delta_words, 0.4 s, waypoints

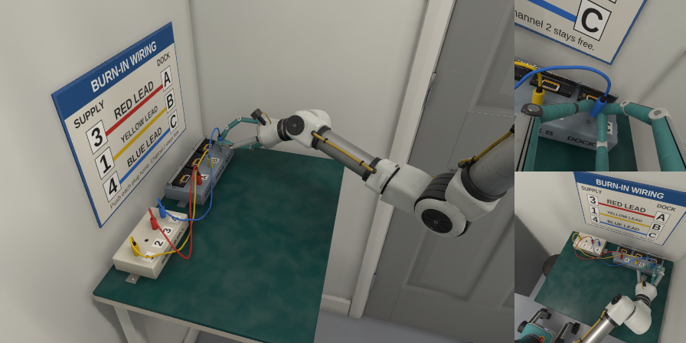R -105 595 932, -84 40 37, 43 7 90, 7, tips 0 -15 199, 4 5 197, -4 6 197. Base. Camera 669, 0 60 80, 100 0 0

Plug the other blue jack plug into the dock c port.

R down 1 tipnear 1 tipright 2 open 1t500519493i487485492m514489493 B500500500
